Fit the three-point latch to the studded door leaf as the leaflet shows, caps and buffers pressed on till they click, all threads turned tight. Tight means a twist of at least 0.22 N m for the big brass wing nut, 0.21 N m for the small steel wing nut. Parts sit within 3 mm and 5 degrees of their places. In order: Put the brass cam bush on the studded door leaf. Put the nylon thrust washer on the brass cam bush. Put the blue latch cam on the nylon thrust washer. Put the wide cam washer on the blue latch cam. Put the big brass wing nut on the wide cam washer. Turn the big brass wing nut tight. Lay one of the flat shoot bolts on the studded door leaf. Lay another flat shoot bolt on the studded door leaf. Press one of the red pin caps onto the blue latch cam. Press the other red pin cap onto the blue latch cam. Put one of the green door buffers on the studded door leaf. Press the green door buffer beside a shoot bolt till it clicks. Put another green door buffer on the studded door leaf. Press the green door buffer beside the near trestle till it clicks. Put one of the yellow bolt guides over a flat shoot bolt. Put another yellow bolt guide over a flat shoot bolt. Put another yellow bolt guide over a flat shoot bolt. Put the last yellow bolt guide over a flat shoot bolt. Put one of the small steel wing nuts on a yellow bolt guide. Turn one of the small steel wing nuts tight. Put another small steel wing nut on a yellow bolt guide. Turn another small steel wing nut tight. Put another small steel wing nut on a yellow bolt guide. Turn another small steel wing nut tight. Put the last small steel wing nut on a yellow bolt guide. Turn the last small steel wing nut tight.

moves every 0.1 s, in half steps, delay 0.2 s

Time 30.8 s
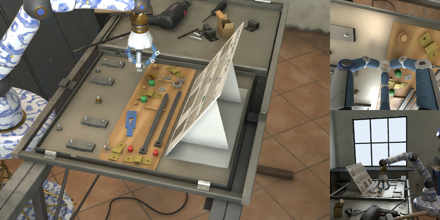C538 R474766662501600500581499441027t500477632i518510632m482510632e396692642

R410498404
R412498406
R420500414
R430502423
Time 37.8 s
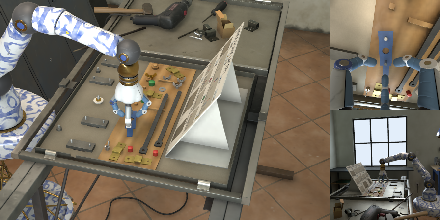C538 R471770594499600500585501447041t500471633i525514632m475515632e397695621

hold
R502506500t500506500i495498500m505497500
R502512500t500512500i491495500m509494500
R502518500t500502499i497499499m502498499
R500518500t500507496i490494494m510494494
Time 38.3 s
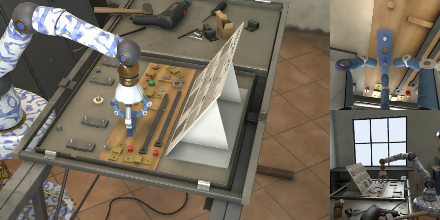C538 R472772594500600500585500447032t500477633i521512632m479512633e397696621

R500518500t500501500i497498500m503499500
R500514500
R500508500t500501502i500500503m501500503
Rt500504498i495497497m505497497
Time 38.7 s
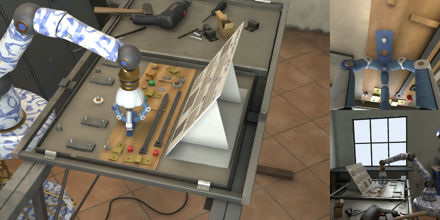C538 R472775594500600500585500447020t500481631i515509630m485509631e398696621

Rt500512493i485491489m515491489
Rt500501499i498499499m502499499
Rt500504499i496498499m505497499
Rt500507497i491495495m509495495
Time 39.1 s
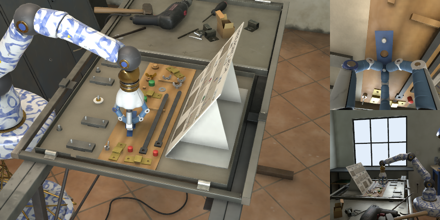C538 R472776594500600500585500447005t500487629i508505627m492505627e398696621

Rt500513492i485491488m515491488
hold
Rt500513492i485491488m516491487
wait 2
Ri484491487m516491486
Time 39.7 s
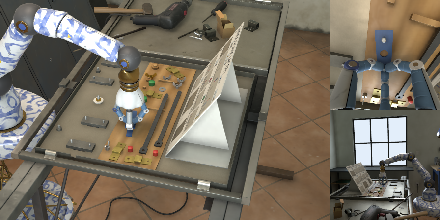C538 R472775594500600500585500447003t500489630i508505629m492505629e398696621

hold
R500500498
R500494498
R498488500500502500500
R490476510500512498500
R481468521500528498500
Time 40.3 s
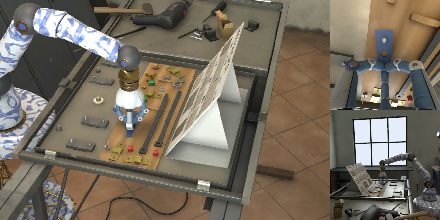C538 R472775594500600500585500447003t500489631i507505630m492505630e398696621

R466462536500548500500
R454464546500566502500
R442474557500580502500
R435488563500590500500
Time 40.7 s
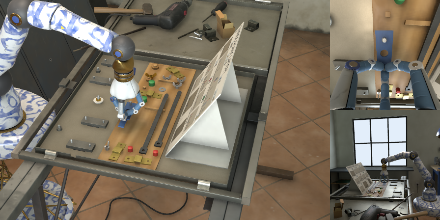C538 R467768599500600499569499428003t500489631i507505630m492505630e393692625

R431498567500596500500
R431498567500598500500
R433498565502598502500
R433498565502596502500
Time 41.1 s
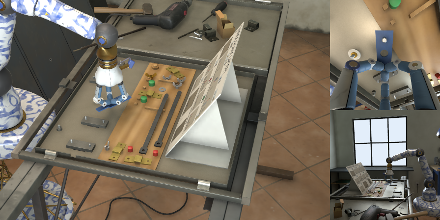C538 R453767612501600499511499401003t500489631i507505630m492505630e380685634

R439500561502586502500
R446502552502576500500
R460508540502558500500
R473512527500542502500
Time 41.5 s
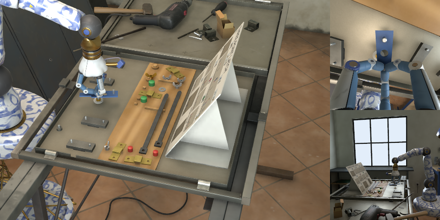C538 R439767627500600499443499418003t500489631i507505630m492505630e362682641

R487510515500522502500
hold
hold
R500498500
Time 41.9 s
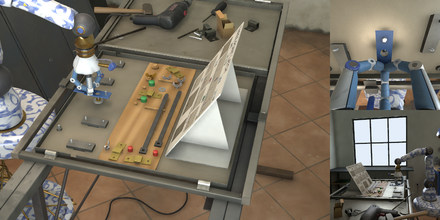C538 R435769630500600499428499430003t500489631i507505630m492505630e359682641

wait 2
R502502500
R502504500500498500500i484491485m517491484
R502510500
R502514500500498500500
